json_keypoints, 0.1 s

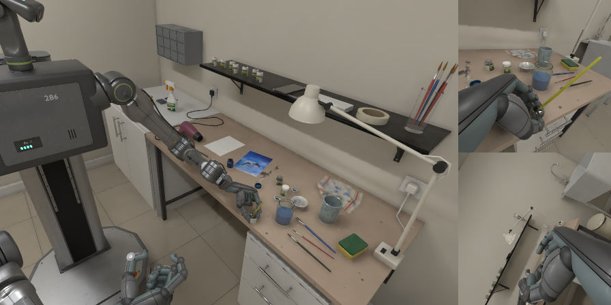R 693 104 273, -71 68 19, 69 72 -2, 31, tips 19 22 130, 19 90 131, 8 52 88, -12 48 78, -26 47 71. L 583 554 25, 63 -11 -77, -18 -98 0, 25, tips 18 -32 148, 28 -74 149, 7 -75 149, -12 -51 67, -26 -50 61. Camera 1072 -53 795, -63 58 -53, 65 76 6
{"right": {"points": [777.9, 22.5, 250.7, 675.3, 85.7, 273.8, 710.6, 122.7, 272.7], "thumb": [19.1, 21.9, 129.8], "index": [18.9, 89.6, 131.2], "middle": [7.6, 52.0, 87.9], "ring": [-11.9, 48.1, 78.3], "little": [-25.8, 46.7, 70.8]}, "left": {"points": [506.8, 567.9, 117.3, 578.9, 532.2, 25.5, 586.8, 576.3, 25.5], "thumb": [18.4, -31.8, 147.8], "index": [28.3, -73.5, 149.2], "middle": [7.0, -75.2, 148.7], "ring": [-11.8, -50.7, 66.9], "little": [-25.9, -49.5, 60.9]}}

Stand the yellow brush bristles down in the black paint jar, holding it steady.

{"right": {"points": [778.0, 22.7, 250.7, 675.1, 85.6, 273.7, 710.8, 123.0, 272.7], "thumb": [19.1, 21.8, 129.8], "index": [19.3, 89.7, 131.5], "middle": [7.6, 52.2, 87.7], "ring": [-11.9, 48.1, 78.4], "little": [-25.5, 46.7, 70.9]}, "left": {"points": [506.4, 567.7, 116.7, 579.7, 539.5, 24.8, 584.9, 568.8, 24.8], "thumb": [19.3, -45.2, 144.7], "index": [27.1, -66.4, 147.2], "middle": [6.8, -69.3, 146.7], "ring": [-12.0, -50.7, 67.2], "little": [-25.5, -49.5, 60.8]}}
